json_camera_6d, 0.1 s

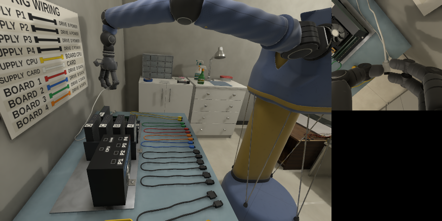R -328 -127 865, -11 92 36, -77 -31 56, 8, tips 0 -17 158, 15 14 160, -15 13 160. Base. Camera 1231, 7 -91 -41
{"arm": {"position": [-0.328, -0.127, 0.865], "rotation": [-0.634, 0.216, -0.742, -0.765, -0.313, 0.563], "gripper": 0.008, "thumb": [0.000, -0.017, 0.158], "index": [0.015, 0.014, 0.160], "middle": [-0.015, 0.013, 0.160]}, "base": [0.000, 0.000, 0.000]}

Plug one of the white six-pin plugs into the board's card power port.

{"arm": {"position": [-0.323, -0.134, 0.831], "rotation": [-0.753, 0.170, -0.636, -0.649, -0.354, 0.674], "gripper": 0.000, "thumb": [0.000, -0.009, 0.154], "index": [0.015, 0.007, 0.156], "middle": [-0.015, 0.007, 0.157]}, "base": [0.000, 0.000, 0.000]}
